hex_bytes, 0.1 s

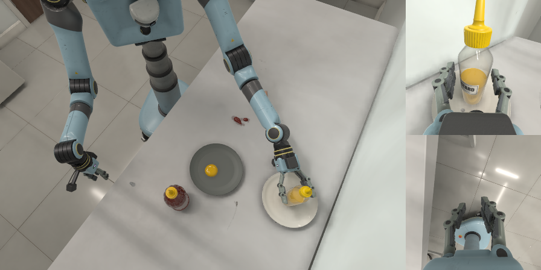R -455 896 209, 3 99 -13, -98 6 20, 34. L 291 772 99, 23 23 -95, -97 -1 -23, 75. Camera 1612, -3 92 40, 100 3 0

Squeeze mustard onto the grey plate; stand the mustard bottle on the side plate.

800800800800800800AB180980677F8008008002F8
